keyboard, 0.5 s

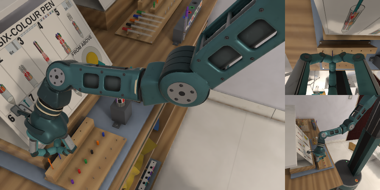R -222 659 423, 0 100 0, 81 0 59, 1, tips 0 -8 137, 8 4 137, -8 4 137. Base. Camera 760, 0 73 69, 100 0 0

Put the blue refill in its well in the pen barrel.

> r13 x1 thumb 0 7 -6 index -9 -6 -8 middle 9 -5 -8
